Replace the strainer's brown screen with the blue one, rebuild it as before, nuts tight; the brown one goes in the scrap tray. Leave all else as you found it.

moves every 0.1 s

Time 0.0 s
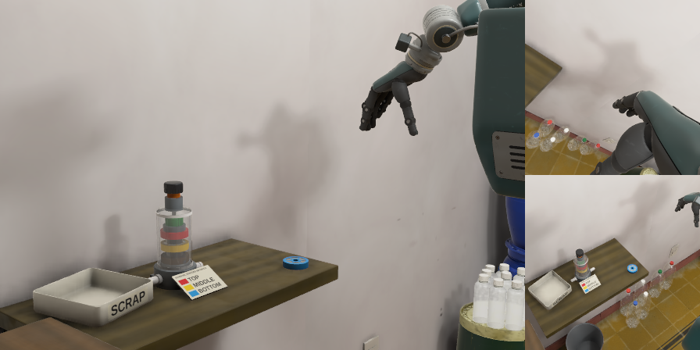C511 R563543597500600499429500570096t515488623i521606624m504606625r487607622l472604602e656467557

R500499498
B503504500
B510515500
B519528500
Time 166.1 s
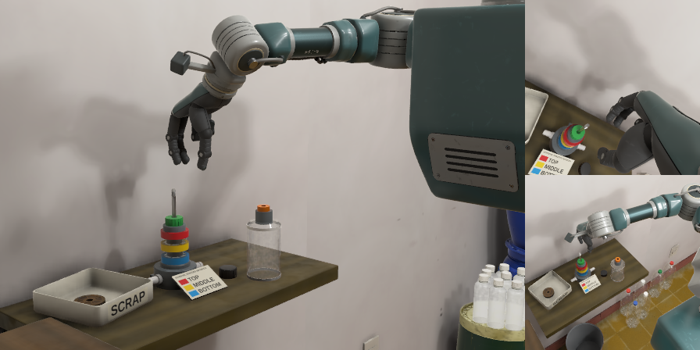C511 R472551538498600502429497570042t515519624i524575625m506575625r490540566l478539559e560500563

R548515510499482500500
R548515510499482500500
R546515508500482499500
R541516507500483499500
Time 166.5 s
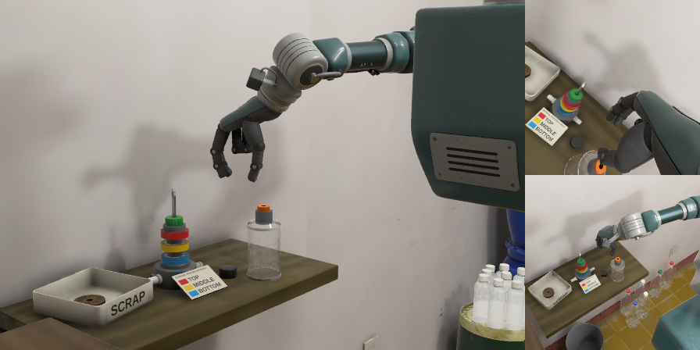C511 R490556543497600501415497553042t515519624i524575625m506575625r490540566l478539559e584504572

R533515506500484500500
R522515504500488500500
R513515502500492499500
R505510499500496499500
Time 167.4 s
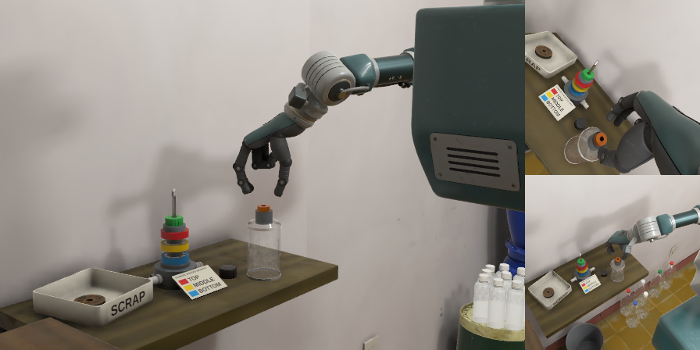C511 R500563545497600501407497535042t515519624i524575625m506575625r490540566l478539559e599508574

hold
hold
hold
R499500498
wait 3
R501507500
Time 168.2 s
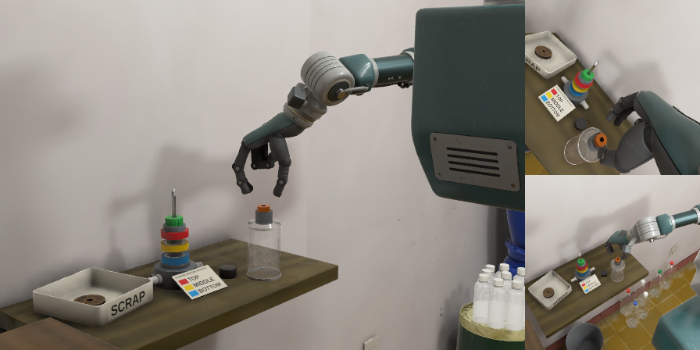C511 R500563545497600501407497536042t515519624i524575625m506575625r490540566l478539559e598508574

R502514501
R503520500
R502521499
R501518498
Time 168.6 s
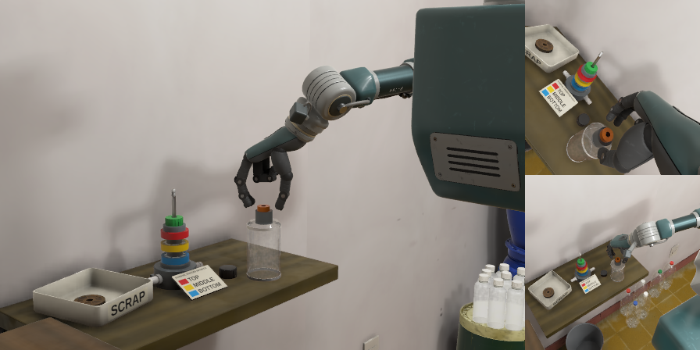C511 R501571546497600501407497536042t515519624i524575625m506575625r490540566l478539559e599512574

R500512498t500503500i500498500m500497500
R499506498t500508500i500492500m500492500
R500503499t500502500i500497500m500497500
Rt501507499i499497500m500497499r500500499
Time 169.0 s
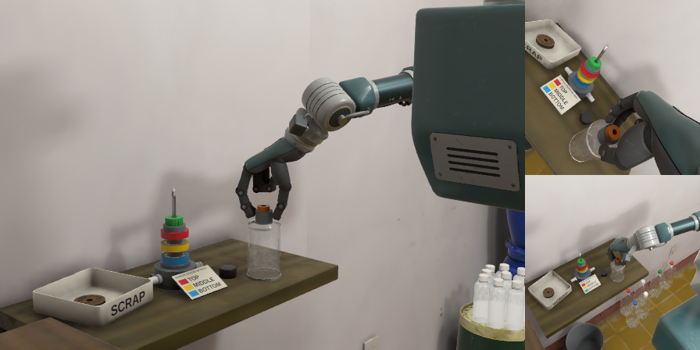C511 R500574546497600501407497536031t515524624i524570625m506570625r490540566l478539559e599514574

Rt500501500i500498500m500498500r500500501
Rt500503500i500496500m500496500
Rt500503500i500496500m500496500r500500501
Ri500496500m500496500
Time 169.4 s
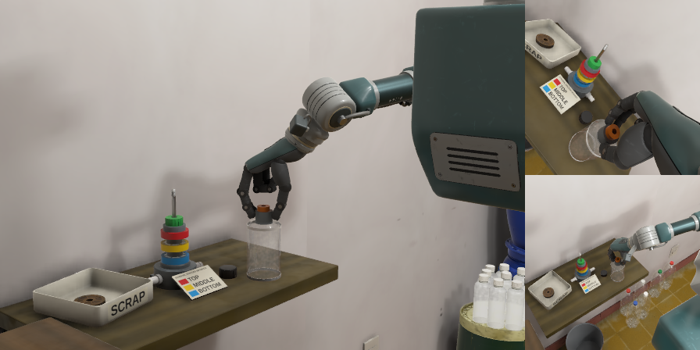C511 R501574546497600501407497536026t515526624i524567625m506567625r490540566l478539559e599514574

Ri500499500m500499500
Rt501511497i499495498m500495498r500500498l501500499
Rt502519494i499492497m500492496r500500497l501500497
R500498498t502522493i499490497m500490496
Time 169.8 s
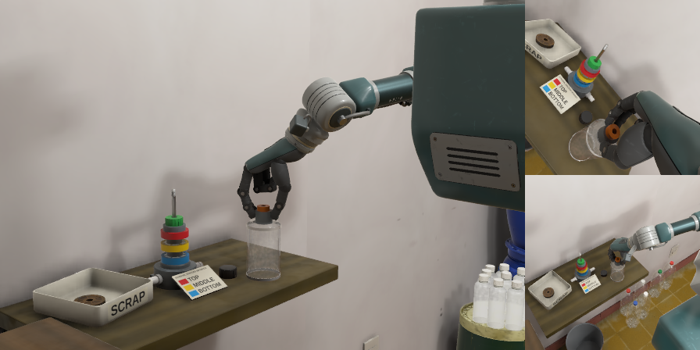C511 R501574546497600501407497536023t516528624i524566625m506566625r490540564l479540558e599514574

R499490498i499490497m500490496r500500497
R499478498t501520494r500500497l500500498
R497464498l500500498
R495454497r500500497l500500498
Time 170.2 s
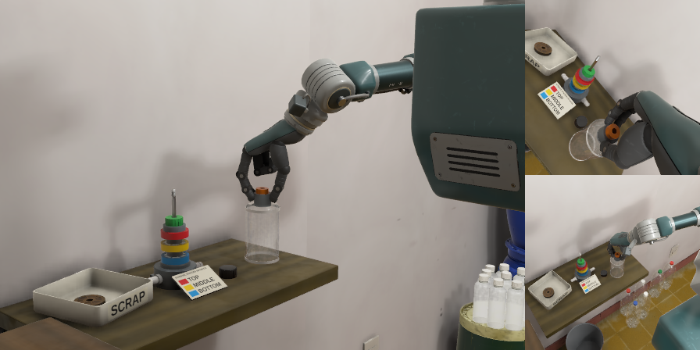C511 R500564546497600501407497536023t515528624i524566625m507566625r490540561l479540555e599510574

R489448495r500500497l500501498
R483447494
R476449493500501500500r500501497l500501498
R470453492500502500500
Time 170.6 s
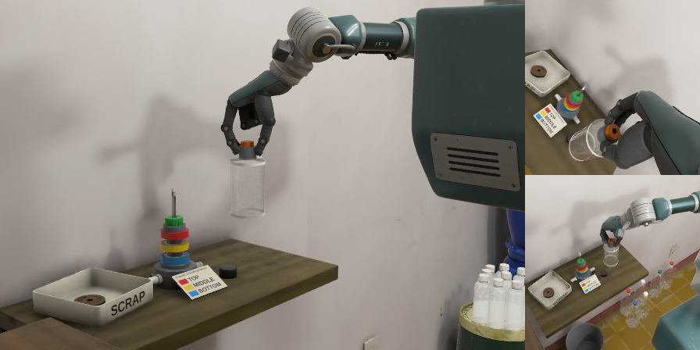C511 R492543544497600501407497536023t515528624i524566625m507566625r490540558l478541553e593500573

R464459490501503500500
R460464488501503501500r500501499l500501499
R456468487500503501500
R455471487500503501500
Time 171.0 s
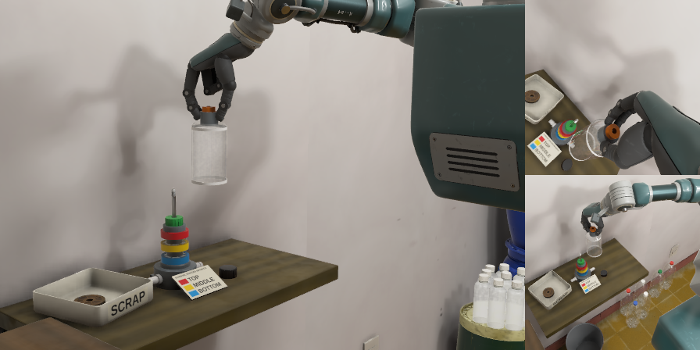C511 R475529539497600501408497540023t515528624i524566625m507566625r490541557l478542551e576492568

R457481487501503500500r499501499l500500499
R462492489501503500500
R476506493
R490513497500501501500
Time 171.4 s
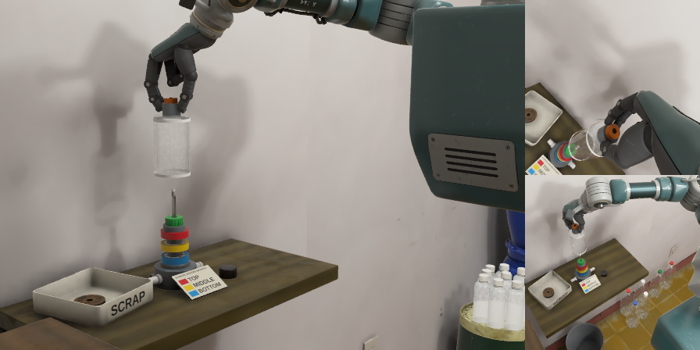C511 R462527535498600502410497543023t515528624i524566625m507566625r490542556l478542551e561489561

R499511499500501501500
hold
hold
hold
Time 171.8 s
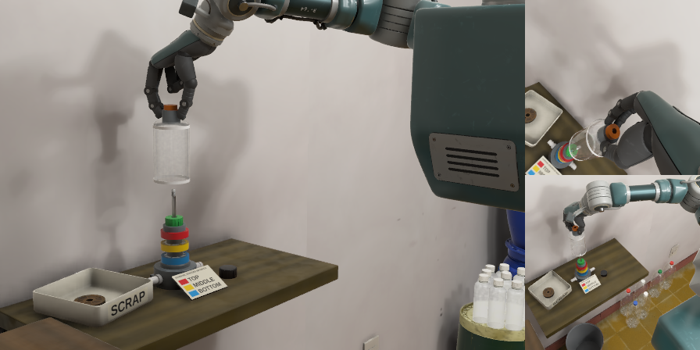C511 R462529536497600501410497544023t515528624i524566625m507566625r490542556l478542551e561490561

R500500498
hold
hold
R501500498
hold
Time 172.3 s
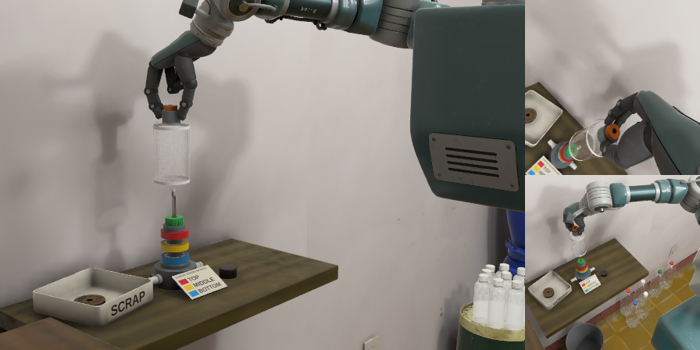C511 R462530536497600501410497543023t515528624i524566625m507566625r490542556l478542551e561490561

hold
hold
R500509499
R501520499
R501533499
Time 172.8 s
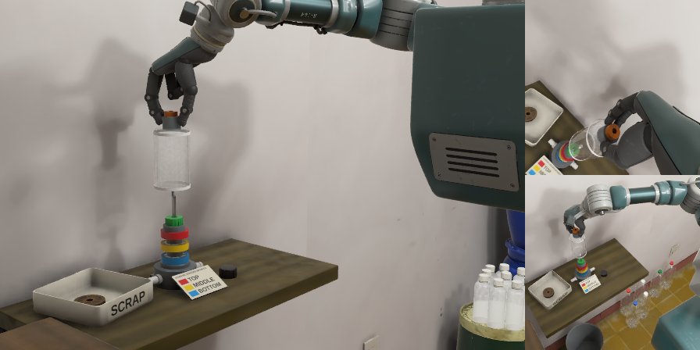C511 R462533536497600501410497544023t515528624i524566625m507566625r490542556l478542551e561492562

R500539499
R500543498e500517503
R500541498e499518502
R501533498
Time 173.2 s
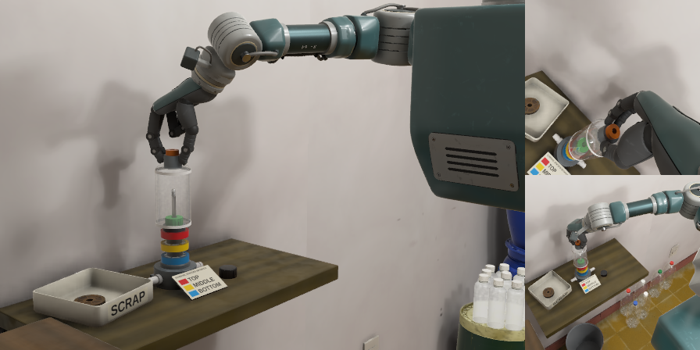C511 R462550536497600501410497544023t515528624i524566625m507566625r490542556l478542551e561499563

R501524498
R500511498
R500504498
hold
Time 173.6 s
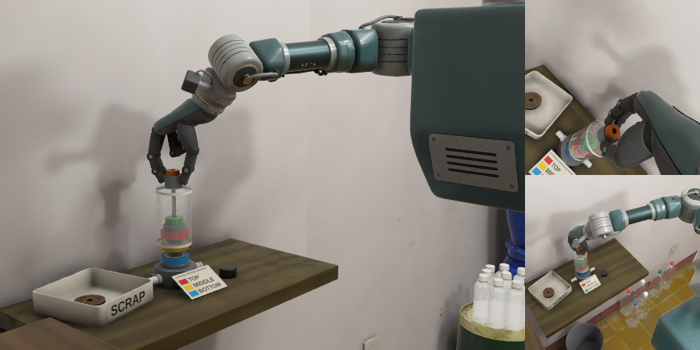C511 R462557536497600501410497544023t515528624i524566625m507566625r490542556l478542551e561503563

hold
hold
Rt503520494r500501500
R500498499
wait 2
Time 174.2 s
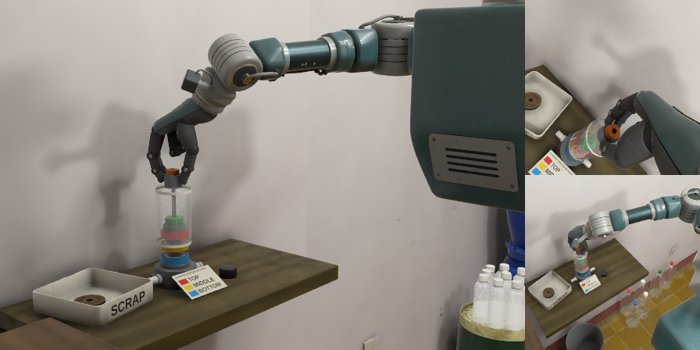C511 R462556536497600501410497544022t516528624i524566625m507566625r490543556l478542551e561503563

hold
R500501499
R500503499
R500505499
R500506498
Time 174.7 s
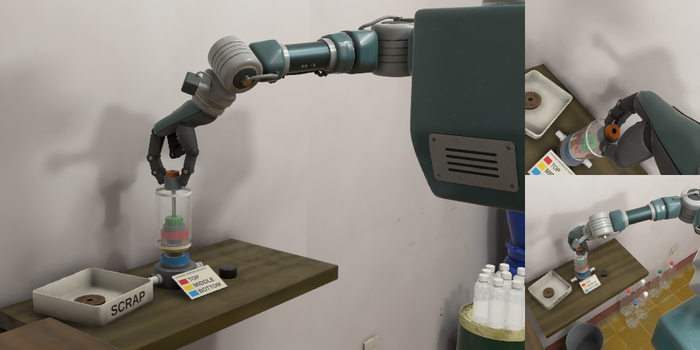C511 R462558536497600501410497544022t516528624i524566625m507566625r490543556l478542551e561504563

R500506498
R500505498
R500505498t501520494
R500506498
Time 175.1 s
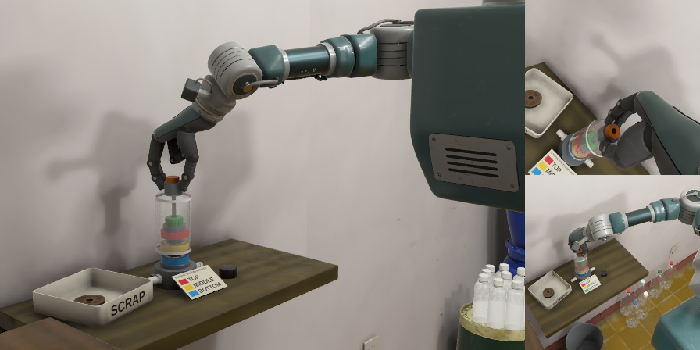C511 R462560536497600501410497544022t516528624i524566625m507566625r490543556l478542551e561505563

R500506499
R500505499
R501505499
R501505498
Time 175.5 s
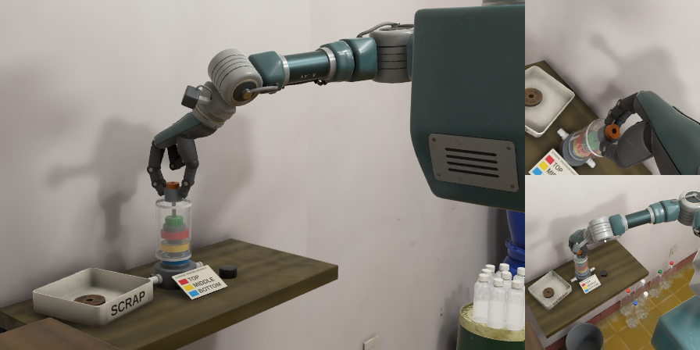C511 R462563536497600501410497544023t516528624i524566625m507566625r490543556l478542551e560506563

R500505498
R500505498
R500506499
R500506499
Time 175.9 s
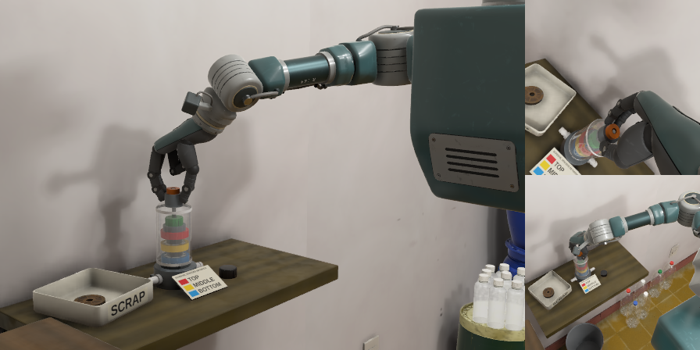C511 R462565536497600501410497544022t516528624i524566625m507566625r490543556l478542551e560508563

R500506499
hold
hold
Rt501518494i498491498m499491497
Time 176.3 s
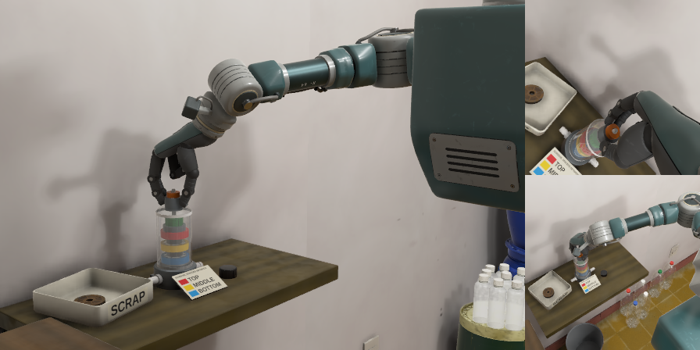C511 R462566536497600501410496544022t516528624i524566625m507566625r490543556l478542551e560508563

R500500499t500508498i499496499m500496499
Rt500499500i500501500m501500500
Rm500501500
R501500498t500498500i500501500m500502500
Rt500498500i500502500m500502500
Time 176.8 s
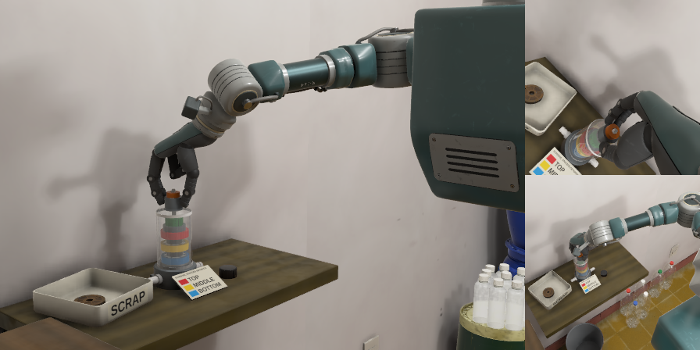C511 R462566536497600501410497544026t516526624i524568625m506568625r490543556l478542551e560508563

Rt500496500i500504500m500504500
Rt500497500
Rt500497500i500502500m500502500r500499502l500499501
R500494499m500501500r500497503l501497503
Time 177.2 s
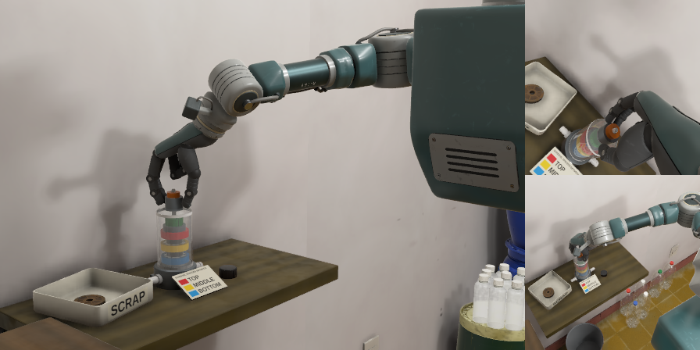C511 R462567536497600501410497544033t516523624i524571625m507572625r490543556l478541551e560508563

R500485499t499498500r500498506l501498505
R500471499t499496500i500504500m500504500r500499504
R502459499r500500503
R509465501500503500500r500500502l500501503
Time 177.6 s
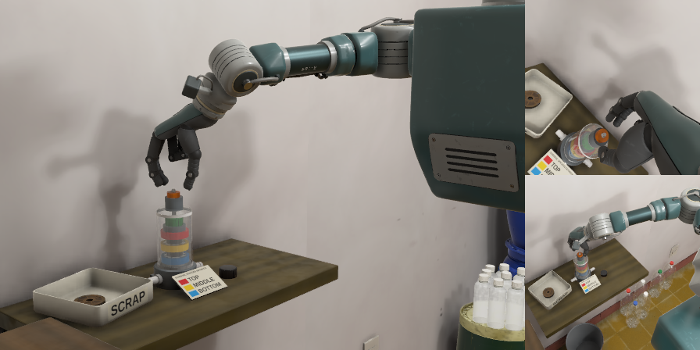C511 R463556536497600501410496544040t515520624i524574625m507575625r490540562l478539556e561503564

R520488505500510500500r500500502
R528513509500516500500r500500502
R532527511500518500500r500500502l500500501
R532536511500519500500r500500502
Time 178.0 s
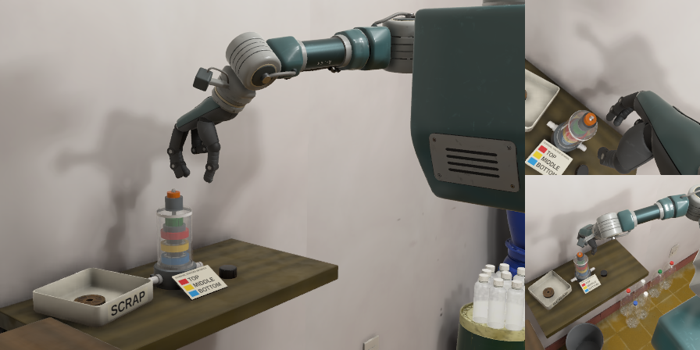C511 R473558540497600502420496560042t515519624i524575625m507575625r490540564l478540558e567503567

R528542509501519499500r500500502
R522544506501519499500l501500501
R516543504500518500500
R510541502500518500500l501499501
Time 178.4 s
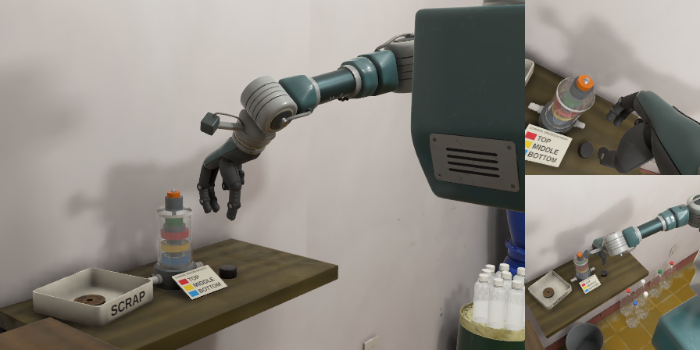C511 R482575544497600503439496579042t515519624i524575625m507575625r490540566l479540559e568512567

R507540501501517500500
R504534500501514500500
R502526499500511500500
R501516499500507500500
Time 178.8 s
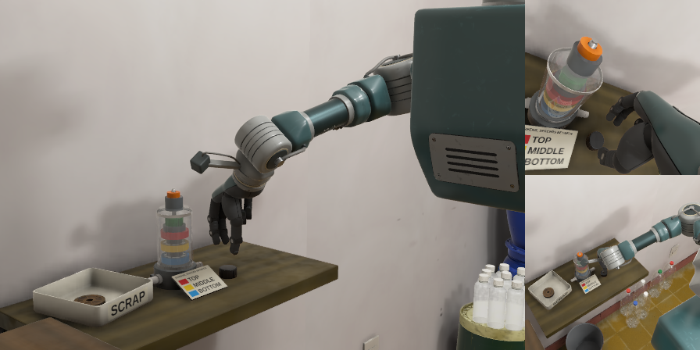C511 R484589545498600503457496590042t515519624i524575625m507575625r490540566l479539559e564521565

hold
R500501499
hold
hold
R499505499
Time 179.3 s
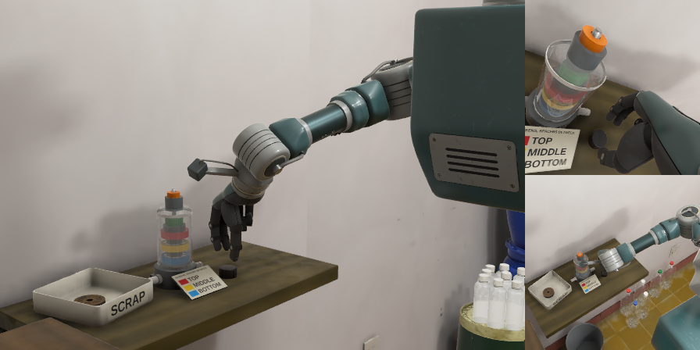C511 R484591545498600503459496591042t515519624i524575625m507575625r490540566l479539559e564522564

R499512499
R500517499500500499500
R501516499
R500513499
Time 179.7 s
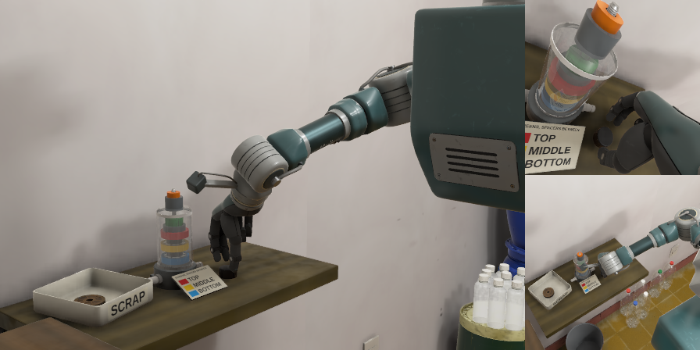C511 R484597545499600503459497591042t515519624i524575625m507575625r490540566l479539559e563525563

R500509498t500502500i499498500m500498500
R500506498t500508500i499492500m500492500
Rt500511500i500489500m500488500
R500501499t500503500i500499500m500499500
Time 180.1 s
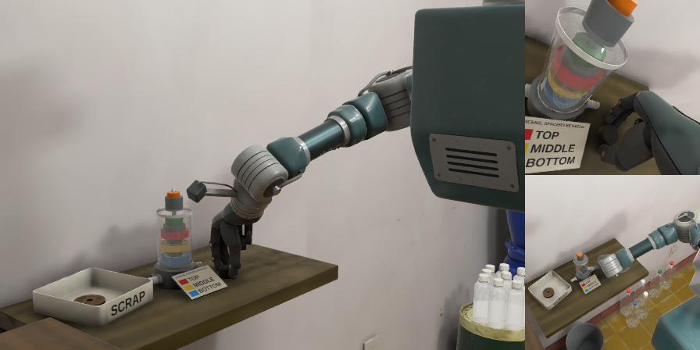C511 R484600545499600503459497591029t515525624i524569625m507569625r490540566l479539559e562526563

Rt501508499i500498500m499497499r500500498l500500498
Rt501515496i499496498m499495497r500500497
Rt502518495i499492498m499491497l501500497
Ri499492498r500500497
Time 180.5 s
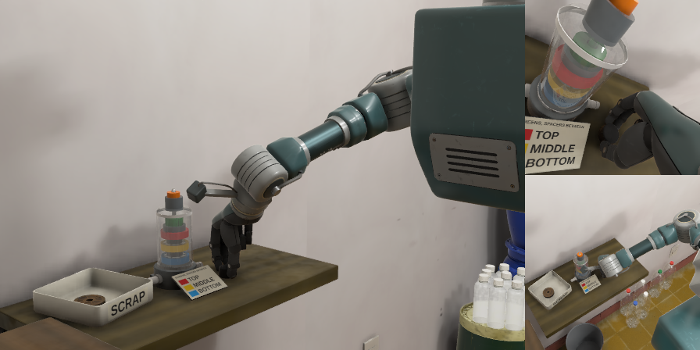C511 R484600545499600503459497591025t515528624i524568625m506569625r490540564l479539557e562526563

Rt501516495i499491498m500490497r500500497l501501497
hold
Rr500500497l500500498
R500498499l500500498
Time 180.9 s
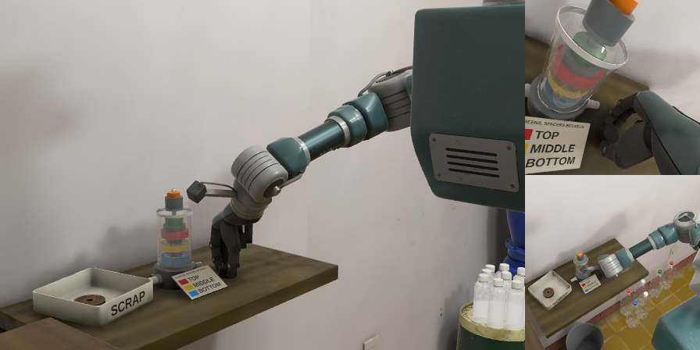C511 R484600545499600503459497591024t515528624i524567625m506568625r490540561l479540554e562526563

R500490499r500501497l500500498
R500479498
R499465498r500501498l500501498
R498454498
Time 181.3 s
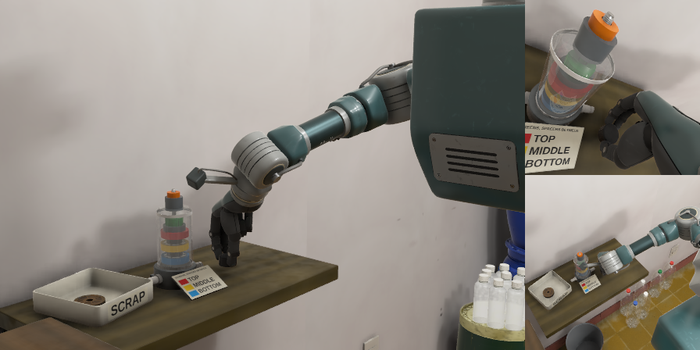C511 R484592544499600503459497591024t515528624i524567625m506568625r490541558l479540552e563522564

R495447497t500517495r500501498
R492447495500499500500
R491456494500494500500
R491468495500488500500r499502499l500501500
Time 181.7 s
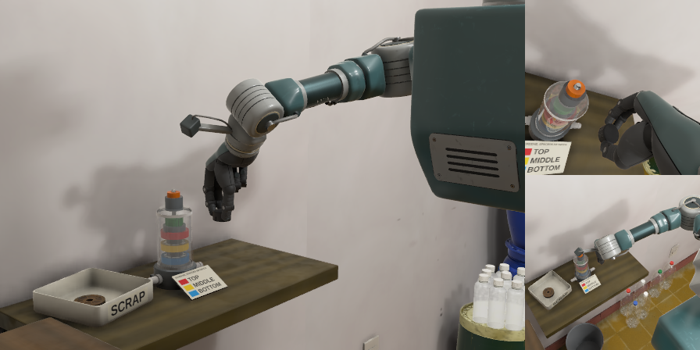C511 R481572543499600503456496590024t515528624i524567625m506568625r490542556l478541551e563511565

R491477496500484500500
R491481496500482500500
R490484495500481500500
R490486494500481500500
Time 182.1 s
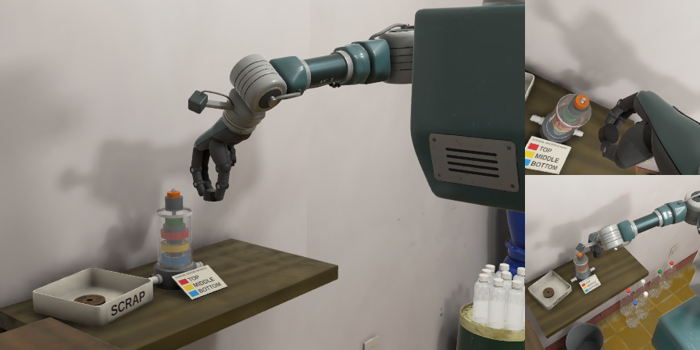C511 R478564542498600503435497576024t514528624i524567625m506568625r490543556l478542551e566506566

R489487494500481500500
R488488494500481500500
R487490494500482500500
R487491494500482500500
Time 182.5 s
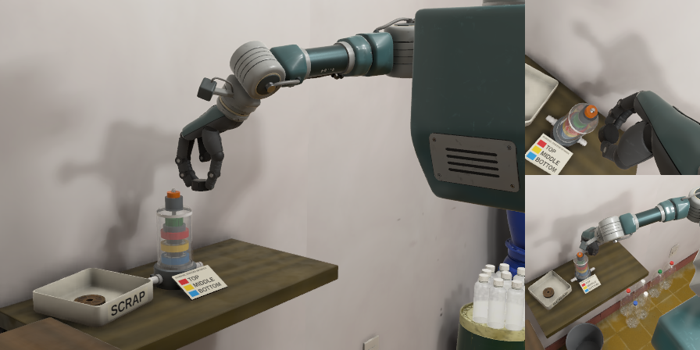C511 R473559540498600502417497556024t514528624i524567625m506568625r490543556l478542551e567504567

R487491494500481500500
R487491494500481500500
R487491494500482501500
R488493494500482501500
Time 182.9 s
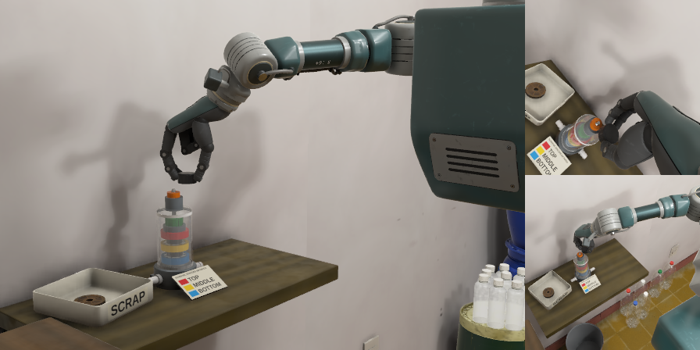C511 R467556538497600501405497532024t514528624i524567625m506568625r490543556l478542551e567503567

R489495494500481500500
R491497495500481500500
R492499496500482500500
R493502496500484500500
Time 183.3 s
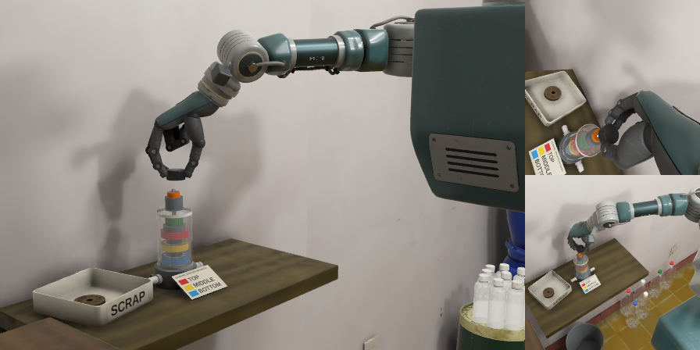C511 R463554536497600500400497506024t514528624i524567625m506568625r490543556l478542551e567504566

R495504496500488500500
R498505497500492500500
R499503498500495500500
hold
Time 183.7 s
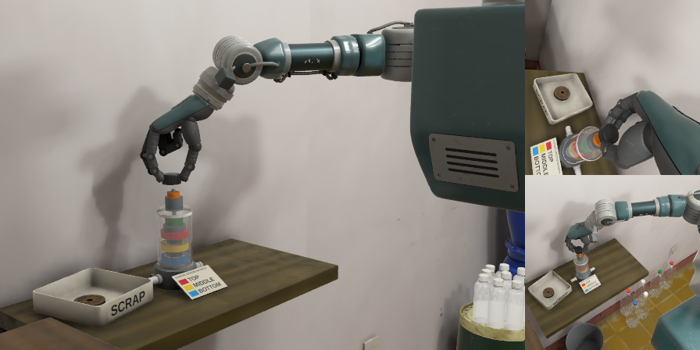C511 R462556536497600500400497493024t514528624i524567625m506568625r490543556l478542551e566506566

hold
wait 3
R501500498
hold
hold
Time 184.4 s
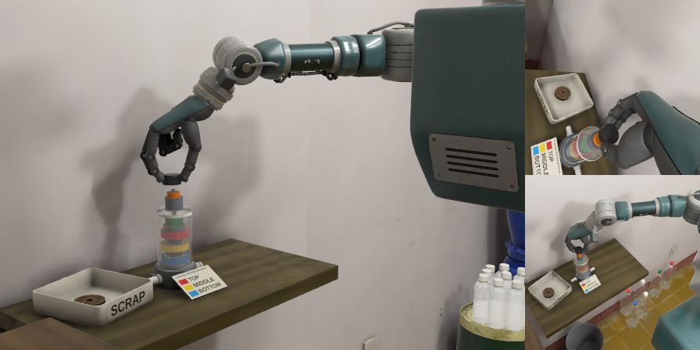C511 R462556536497600500400497492024t514528624i524567625m506568625r490543556l478542551e566506566

hold
R502503498
R503506498
R502508498
R500507498
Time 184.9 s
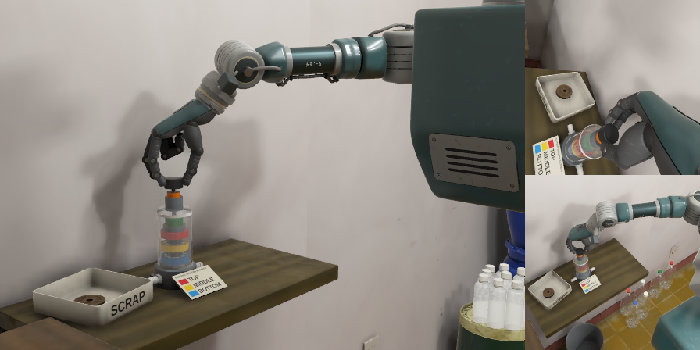C511 R463558536497600500400497492024t514528624i524567625m506568625r490543556l478542551e567507567

R500504498
hold
hold
R500501498500512500500t503517495
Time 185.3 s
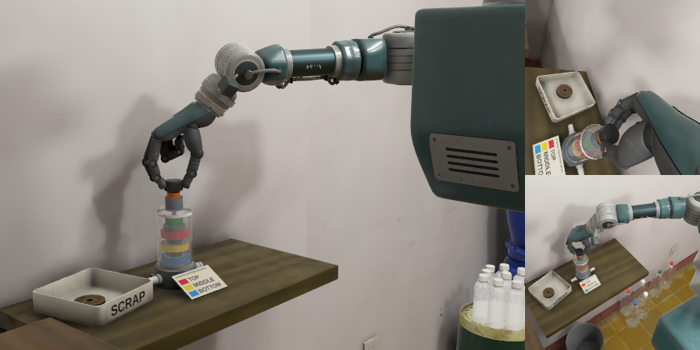C511 R463559535496600500400496492024t514528624i524567625m506568625r490543556l478542551e566508567

R500501498500525500500
R500501497500539500500e485501493
R500501497500548500500
R499501497500555500500
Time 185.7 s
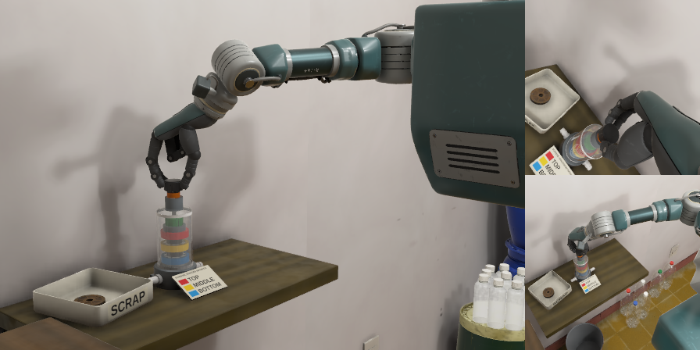C511 R462559535497600501409497540024t515528624i524567625m506568625r490543556l478542551e561507564

R499501497501557500500
R500501498501547500500
R500500498501532500500
R501500498501523500500
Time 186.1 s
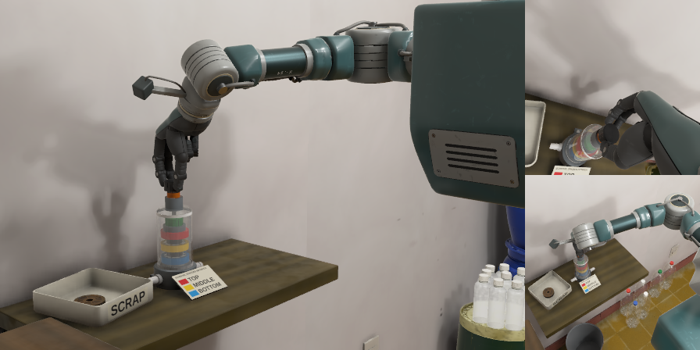C511 R462559535498600503451496587024t515528624i524567625m506568625r490543556l478542551e548506555

R500501498501520500500
R500501498500520500500
R500500498500520500500
R500500498500524500500
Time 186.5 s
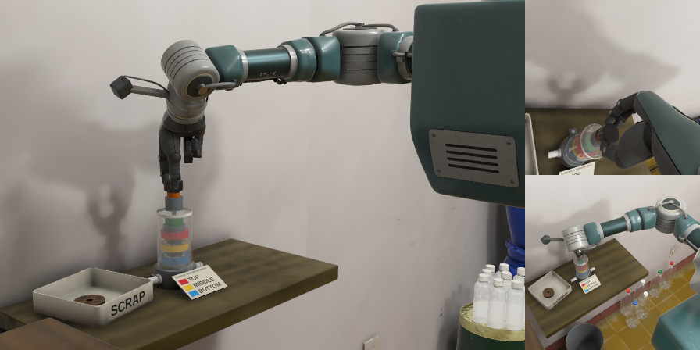C511 R462559535499600504478496597024t515528624i524567625m506568625r490543556l478542551e542507549

R500500499500529500500
R500498499500522500500
R501496498500510500500
R501495498t501516495i498491498
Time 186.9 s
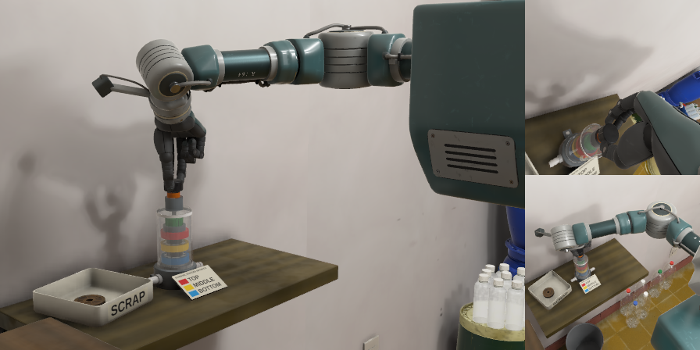C511 R462559535500600503507497600024t515528624i524567625m506568625r490543556l478542551e536508543

Re499488498
hold
hold
R501499499t500514496i499492498m500491497
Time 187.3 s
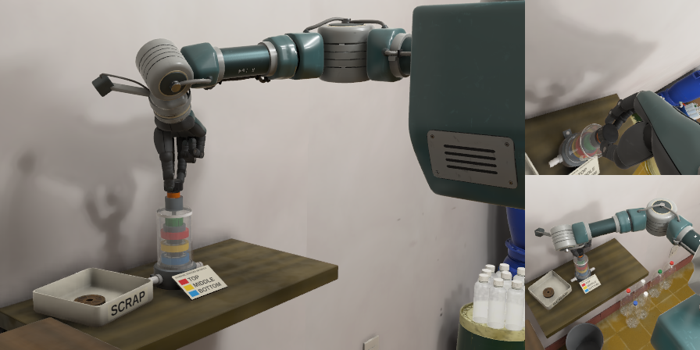C511 R462559535500600503507497600024t515528624i523568625m506568625r490543556l478542551e536505543

R501502500t500506499i499497499m500496499
Rt500499500i500501500m500501500
R501501501t500499500
R500502507t500499500i500502500m500502500
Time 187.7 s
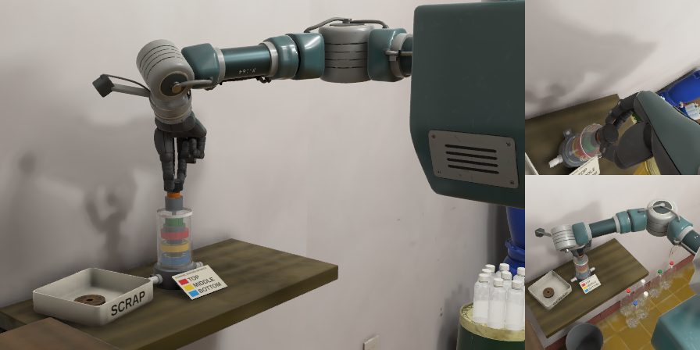C511 R462559535500600504507496600028t515526624i524569625m506569625r490543556l478542551e536505543

R500502514499500500500t500501500i500501500m500500499
R499501515498500500500t500500499i500502500m500502500
R498501512498501500500t501502499i500503500m500503500r500499501l500500501
R498502511498501500500t502499499i500508500m500509501r500499502l500500503
